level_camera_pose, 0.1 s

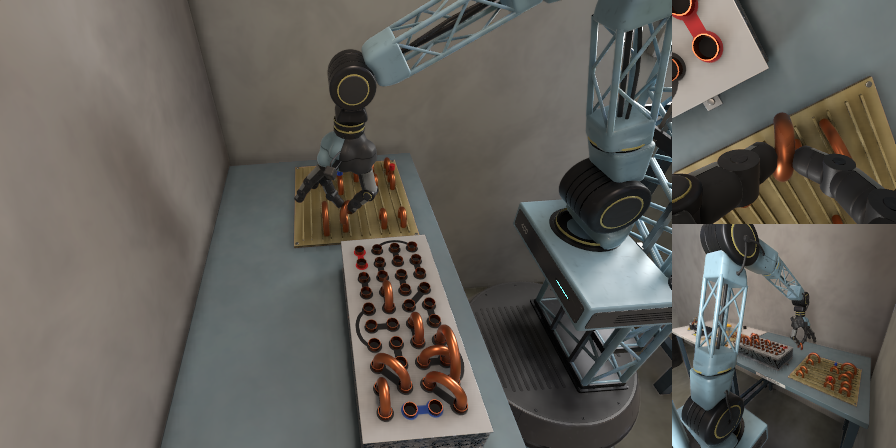R -2 547 693, -6 100 3, -90 -7 43, 9, tips 0 -17 175, 30 102 173, 0 16 178, -30 98 175. Base. Camera 694, -3 66 75, 100 5 0
R500637423494600503410493543009t500500500i500500500m500500500r500500500 B500500500

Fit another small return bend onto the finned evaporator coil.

R501635413495600503418494557000t500512495i500499501m500481492r500498501
